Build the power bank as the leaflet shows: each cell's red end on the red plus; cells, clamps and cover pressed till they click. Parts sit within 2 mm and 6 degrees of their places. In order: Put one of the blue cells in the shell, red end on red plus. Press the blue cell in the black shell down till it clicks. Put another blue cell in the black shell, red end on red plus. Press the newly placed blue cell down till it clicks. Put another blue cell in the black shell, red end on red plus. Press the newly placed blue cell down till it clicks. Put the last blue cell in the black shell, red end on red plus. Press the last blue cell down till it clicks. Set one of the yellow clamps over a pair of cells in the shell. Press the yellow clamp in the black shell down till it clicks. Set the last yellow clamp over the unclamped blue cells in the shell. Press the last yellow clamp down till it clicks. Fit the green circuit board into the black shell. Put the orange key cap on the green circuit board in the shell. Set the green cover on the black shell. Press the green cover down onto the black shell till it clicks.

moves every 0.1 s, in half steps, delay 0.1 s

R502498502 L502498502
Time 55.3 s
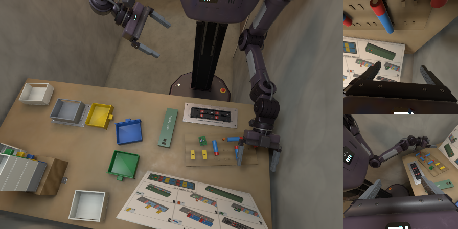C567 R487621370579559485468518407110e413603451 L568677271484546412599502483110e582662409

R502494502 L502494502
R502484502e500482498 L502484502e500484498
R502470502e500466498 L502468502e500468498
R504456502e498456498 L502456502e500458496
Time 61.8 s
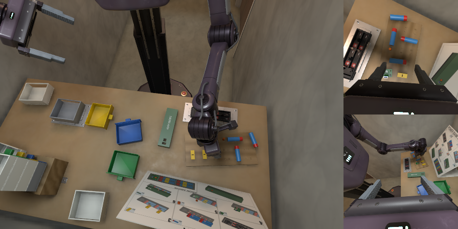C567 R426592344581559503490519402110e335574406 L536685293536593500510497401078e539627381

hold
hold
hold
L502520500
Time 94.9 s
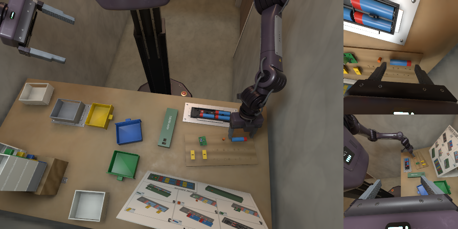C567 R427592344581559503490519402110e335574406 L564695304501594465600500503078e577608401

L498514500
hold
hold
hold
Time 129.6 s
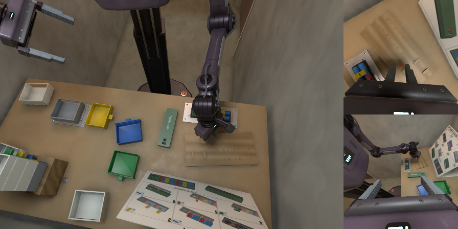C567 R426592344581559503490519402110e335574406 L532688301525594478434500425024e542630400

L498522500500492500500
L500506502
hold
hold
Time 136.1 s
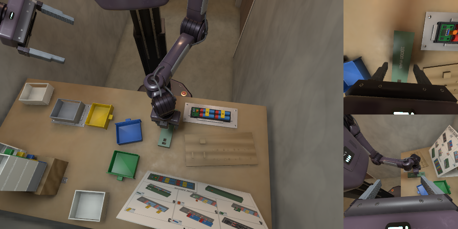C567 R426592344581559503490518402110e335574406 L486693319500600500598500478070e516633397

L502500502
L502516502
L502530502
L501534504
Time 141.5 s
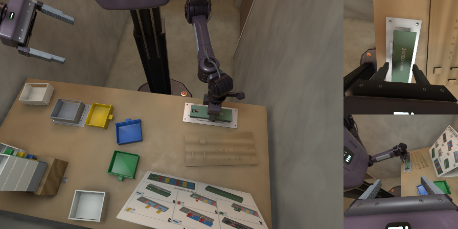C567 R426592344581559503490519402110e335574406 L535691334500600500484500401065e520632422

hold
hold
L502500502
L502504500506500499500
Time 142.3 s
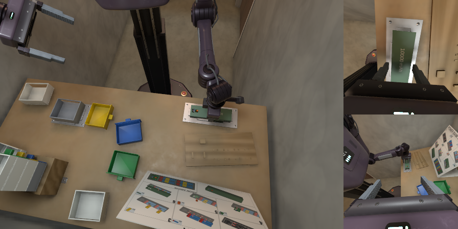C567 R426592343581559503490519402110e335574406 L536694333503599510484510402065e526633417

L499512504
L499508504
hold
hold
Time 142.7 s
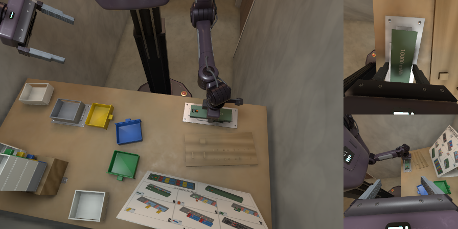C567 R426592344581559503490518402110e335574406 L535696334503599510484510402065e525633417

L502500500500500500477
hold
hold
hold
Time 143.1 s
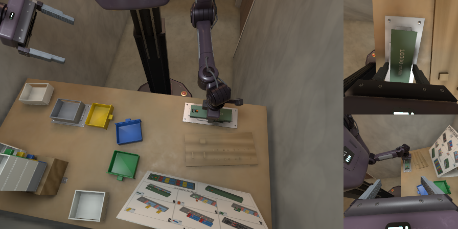C567 R426592344581559503490519402110e335574406 L535696334503599510484510402058e525633417

hold
hold
L502498502
L502494502
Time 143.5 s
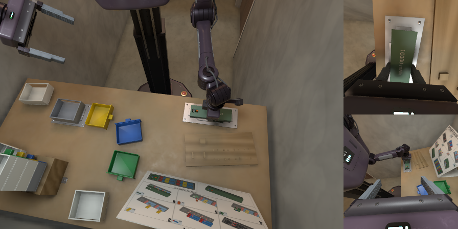C567 R426592344581559503490519402110e335574406 L535696334503599510484510402052e525633417

L502490502498500502500
L502490502489500504500
L503492505481500507500
L505496507485500504500
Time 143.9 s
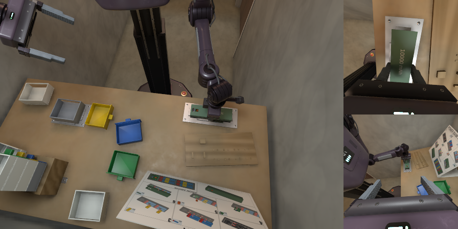C567 R426592344581559503490519402110e335574406 L536694334500600502484502401052e519632420

L503498505
hold
hold
hold
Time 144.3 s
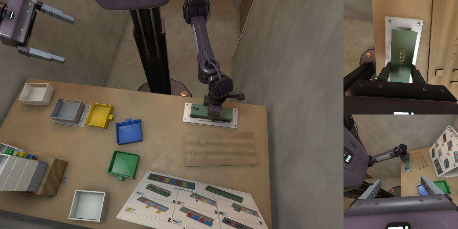C567 R426592344581559503490519402110e335574406 L536694334500600500484500401052e518632421

hold
L501504504
L501510504
L502510502
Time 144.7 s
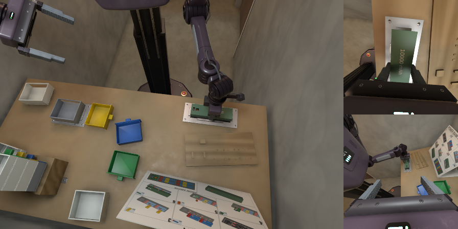C567 R426592344581559503490519402110e335574406 L536695334500600500484500401052e518632421

L502508500
L502508500
L502508502
hold
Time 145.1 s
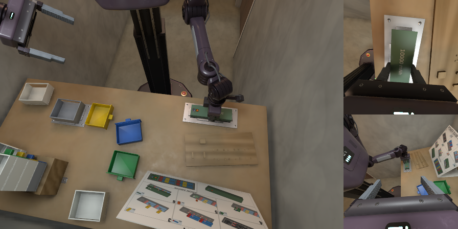C567 R426592344581559503490519402110e335574406 L536697334500600500484500401052e517632421

L502502502
hold
hold
L502502502500500500513
hold
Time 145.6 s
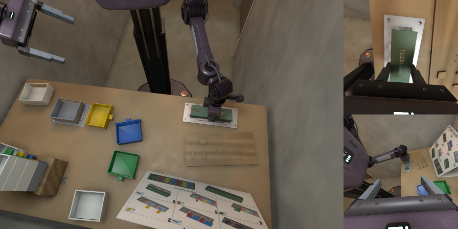C567 R426592344581559503490519402110e335574406 L536697334499600500484499401052e516632421

hold
hold
hold
hold
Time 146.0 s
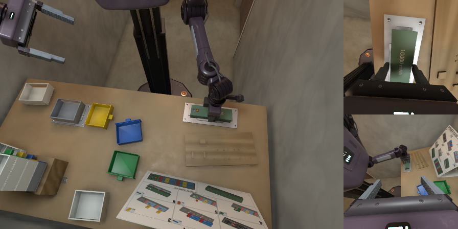C567 R426592344581559503490519402110e335574406 L536697334500600500484500401065e516632421

L502492502
L502482502
L502474502
L502472502
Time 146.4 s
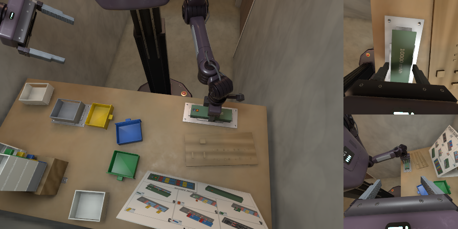C567 R426592344581559503490519402110e335574406 L536694334500600500484500401065e518632422

L502478502
L500490502
hold
hold
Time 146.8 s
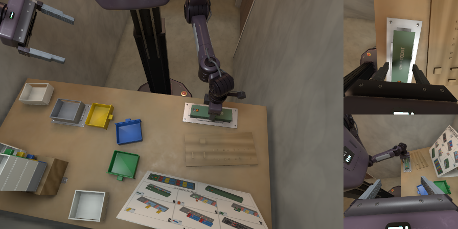C567 R426592344581559503490519402110e335574406 L536691334500600500484500401065e519632422

hold
hold
L502500502500500500463
hold
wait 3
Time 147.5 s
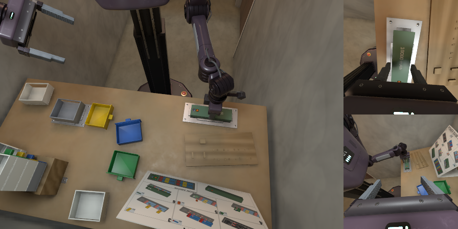C567 R426592344581559503490519402110e335574406 L536691334500600500484500401041e519632422

hold
hold
L504504501
L504510501
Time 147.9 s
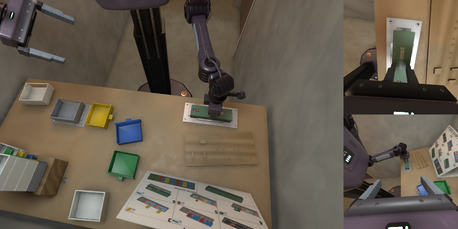C567 R426592344581559503490519402110e335574406 L536691334500600500484500401028e519632422

L502514500
L500516502
L500520502
L500526502
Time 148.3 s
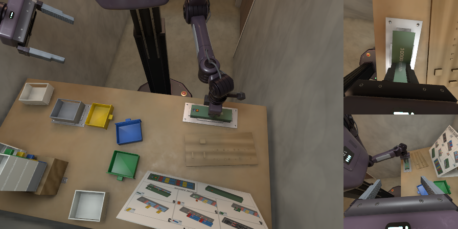C567 R426592344581559503490518402110e335573406 L536693334500600500484500401028e518632421

hold
L500524502
hold
hold
L500504502
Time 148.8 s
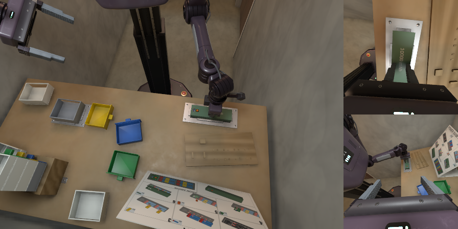C567 R426592344581559503490518402110e335573406 L536693334500600500484500401028e518632421

L499482504500500502540
L499454508496500499540
L498434516490500498540
L495426532482500497540
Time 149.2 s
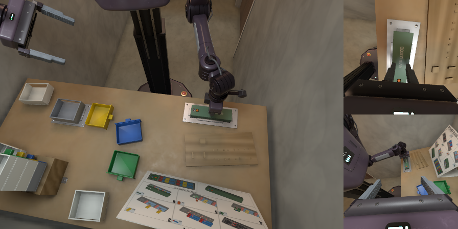C567 R426592343581559503490519402110e335574406 L536685335501600497484497401029e521631425

L493422543476500496540e490470581
L493424547477500494536e486462589
L491432545477498494500e483456586
L492446539476500496500e472452577
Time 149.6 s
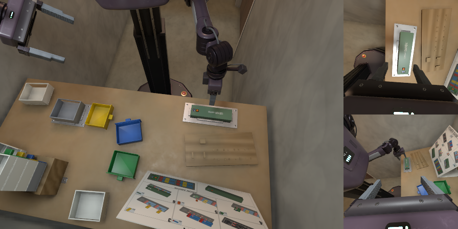C567 R426592344581559503490518402110e335574406 L534668345505598479484480403080e518623444

L495462532480500497500e460452563
L499480518488500498500e470470536
L501494506496500499500e490490511
hold
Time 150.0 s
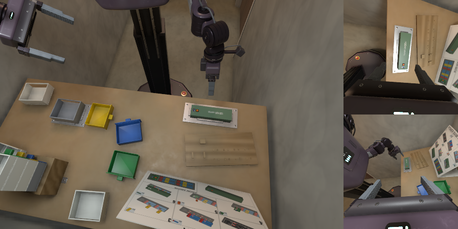C567 R426592344581559503490519402110e335573406 L532663349506595470484471406080e512616453

hold
hold
hold
L501500504
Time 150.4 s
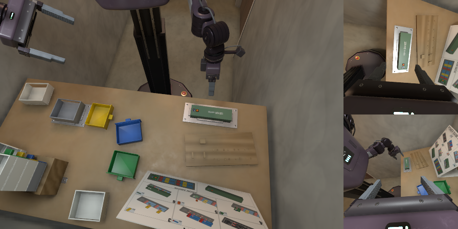C567 R426592344581559503490519402110e335573406 L533663349506595470484471406080e512616453

L503502505
hold
L502500502
hold
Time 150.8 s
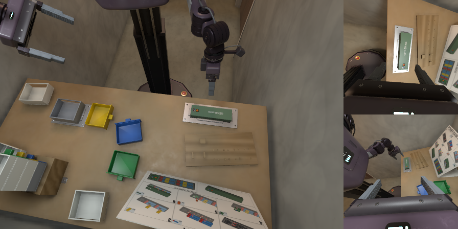C567 R426592344581559503490519402110e335573406 L533663349506595470484471406080e511616453

hold
hold
hold
hold
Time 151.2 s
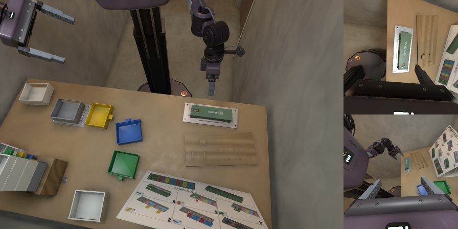C567 R426592344581559503490519402110e335573406 L533663349506595470484471406080e511616453

hold
hold
hold
hold
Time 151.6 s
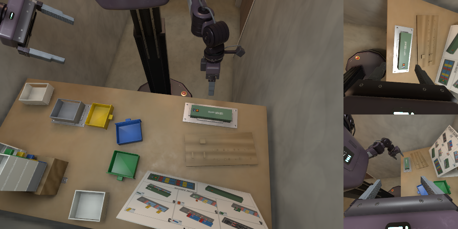C567 R426592344581559503490519402110e335573406 L533663349506595470484471406080e511616453

done
